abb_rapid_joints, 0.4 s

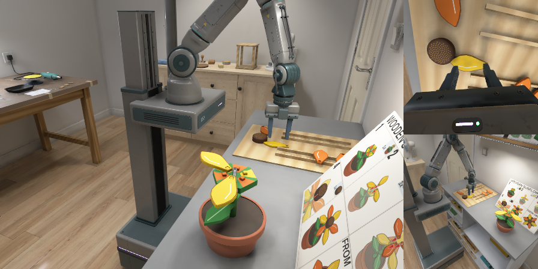R joints -18 36 -26 126 37 26 37, 459 -26 52, 0 1 -100, 96 27 0, 51. Torso joints 539. Base. Camera 554 -963 460, -36 84 -41, 92 40 0
MoveAbsJ [-17.8,35.7,-25.6,125.9,36.9,25.7,36.8], vmax, fine, tool0;
g_MoveTo 51.4;
Set_torso [539.1];
Set_base [0.0,0.0,0.0];

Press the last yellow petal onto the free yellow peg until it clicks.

MoveAbsJ [-21.1,36.4,-29.7,126.6,42.0,26.7,50.0], vmax, fine, tool0;
g_MoveTo 54.3;
